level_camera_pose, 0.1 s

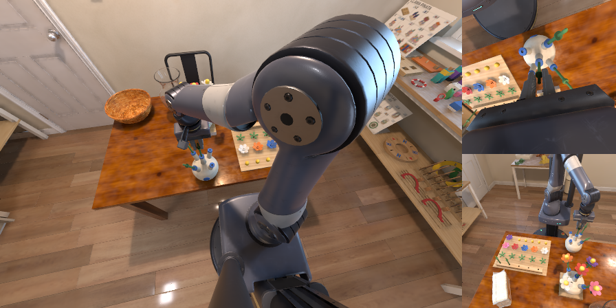R -126 498 326, 0 100 1, -98 0 -18, 15. Base. Head -8 60. Camera 745, 0 86 50, 100 0 0
R468625332500600501402500482015 B500500500 E500500

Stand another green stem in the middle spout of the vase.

R469624331500600500402500482016
